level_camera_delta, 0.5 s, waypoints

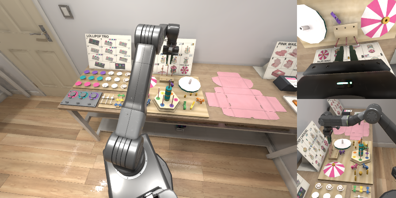R 158 509 796, 0 100 0, -99 0 13, 18. Camera 685, 0 77 64, 100 0 0

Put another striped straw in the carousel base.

R500533500500500500500
